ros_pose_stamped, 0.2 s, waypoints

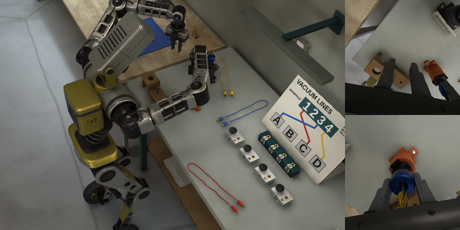R 503 -10 144, 0 1 -100, -50 -87 0, 42. L 502 191 227, 0 0 -100, 50 -87 0, 28. Base. Camera -363 -1154 1530, 36 55 -75, 86 -50 4
right_pose: {position: {x: 0.5025, y: -0.0095, z: 0.1437}, orientation: {x: -0.967, y: 0.256, z: 0.002, w: 0.002}}
right_gripper: {position: 0.0415}
left_pose: {position: {x: 0.5024, y: 0.1907, z: 0.2271}, orientation: {x: -0.966, y: -0.257, z: 0.001, w: 0.001}}
left_gripper: {position: 0.0282}
base: {forward: 0.0000, left: 0.0000, turn_left: 0.000}

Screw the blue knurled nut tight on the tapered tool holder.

right_pose: {position: {x: 0.5025, y: -0.0094, z: 0.1438}, orientation: {x: -0.882, y: 0.471, z: 0.000, w: -0.002}}
right_gripper: {position: 0.0013}
left_pose: {position: {x: 0.5022, y: 0.1905, z: 0.2271}, orientation: {x: -0.966, y: -0.257, z: 0.001, w: 0.001}}
